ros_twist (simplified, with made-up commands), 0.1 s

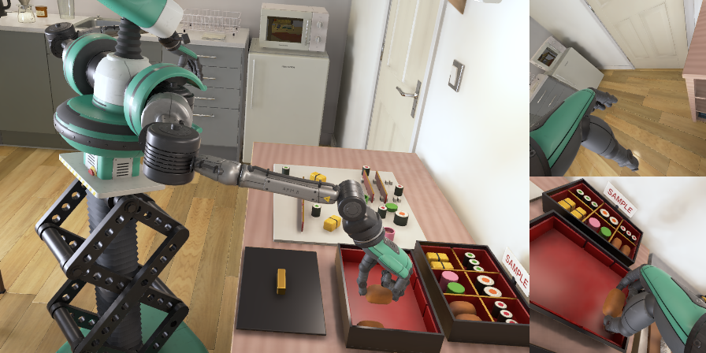R 193 -768 86, -6 5 -100, 74 -67 -8, 31, tips 15 15 124, 15 78 125, 6 44 68, -10 41 60, -21 40 54. L 423 339 211, 0 0 -100, -98 -18 0, 96, tips 15 12 123, 21 -106 124, 4 -106 125, -13 -107 122, -28 -104 102. Base. Camera -503 -1208 689, 59 69 -43, 78 -62 7

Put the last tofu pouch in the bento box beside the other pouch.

right_twist: {linear: {x: 0.000, y: -0.002, z: -0.085}, angular: {x: 0.00, y: 0.00, z: -0.09}}
right_gripper: {position: 0.017}
right_thumb: {thumb_x: 0.000, thumb_y: 0.000, thumb_z: 0.000}
right_index: {index_x: 0.000, index_y: 0.000, index_z: 0.000}
right_middle: {middle_x: 0.000, middle_y: 0.000, middle_z: 0.000}
right_ring: {ring_x: 0.000, ring_y: 0.000, ring_z: 0.000}
right_little: {little_x: 0.000, little_y: 0.000, little_z: 0.000}
left_twist: {linear: {x: 0.000, y: 0.000, z: 0.000}, angular: {x: 0.00, y: 0.00, z: 0.00}}
left_gripper: {position: 0.096}
left_thumb: {thumb_x: 0.000, thumb_y: 0.000, thumb_z: 0.000}
left_index: {index_x: 0.000, index_y: 0.000, index_z: 0.000}
left_middle: {middle_x: 0.000, middle_y: 0.000, middle_z: 0.000}
left_ring: {ring_x: 0.000, ring_y: 0.000, ring_z: 0.000}
left_little: {little_x: 0.000, little_y: 0.000, little_z: 0.000}
cmd_vel: {linear: {x: 0.000, y: 0.000}, angular: {z: 0.00}}
